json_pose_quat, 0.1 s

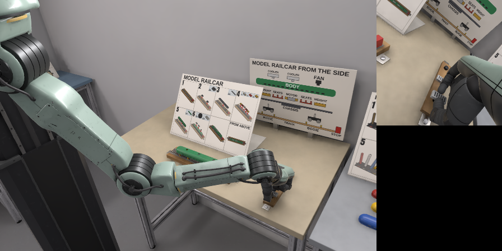R 503 465 25, 0 4 -100, -5 100 4, 3, tips 22 39 128, 25 69 131, 8 53 79, -14 50 70. Base. Camera 807 -178 723, -62 60 -51, 74 67 -12
{"arm": {"position": [0.503, 0.465, 0.025], "rotation": [0.000, -0.024, 1.000, 0.019], "gripper": 0.003, "thumb": [0.022, 0.039, 0.128], "index": [0.025, 0.069, 0.131], "middle": [0.008, 0.053, 0.079], "ring": [-0.014, 0.050, 0.070]}, "base": [0.000, 0.000, 0.000]}

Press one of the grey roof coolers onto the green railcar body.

{"arm": {"gripper": 0.000, "thumb": [0.023, 0.043, 0.127], "index": [0.025, 0.065, 0.128], "middle": [0.008, 0.053, 0.077], "ring": [-0.014, 0.051, 0.068]}}
